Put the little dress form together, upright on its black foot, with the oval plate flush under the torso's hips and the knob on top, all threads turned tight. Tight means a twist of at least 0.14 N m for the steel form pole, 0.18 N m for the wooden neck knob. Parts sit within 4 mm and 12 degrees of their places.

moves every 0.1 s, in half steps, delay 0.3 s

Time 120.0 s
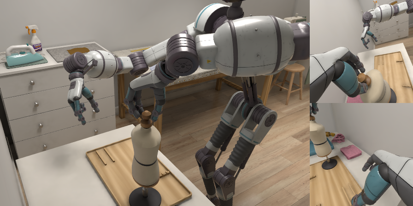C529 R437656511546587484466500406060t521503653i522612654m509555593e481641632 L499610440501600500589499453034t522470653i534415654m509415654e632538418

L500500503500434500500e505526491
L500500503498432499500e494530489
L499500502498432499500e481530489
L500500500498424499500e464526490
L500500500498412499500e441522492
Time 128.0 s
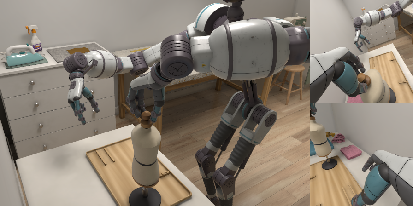C529 R437656511546587484466500406060t521503653i522612654m509555593e481641632 L500610440502600500579498439033t521469653i534415655m509415654e629541417

L499500502502436501500e516524493
L500502503500434500500e505528491
L499498502498434499500e494530489
L499498502498434499500e482526490
L502504501498426499500e467528490
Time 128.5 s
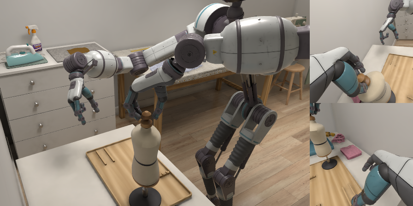C529 R437656511546587484466500406060t521503653i522612654m509555593e481641632 L500610441501600501600499495033t521469653i534415655m509415654e638541417

L500502500498414499500e445528490
L500500500498404499500
L499502502500396497500
L496500505498390496500
L496500505498384496500e369446535
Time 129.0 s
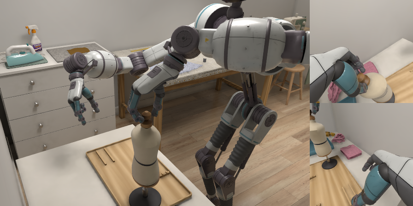C529 R437656511546587484466500406060t521503653i522612654m509555593e481641632 L500610441500600501584500555033t521469653i534415655m509415654e632548414

L496498502498378496500e364448544
L497500500500374494500e372448551
L498500499500374494500i500501500m500501500e380464550
L500500500500374494500t500496500i500505500m500504500e396474548
L500500500500378494500e413474546
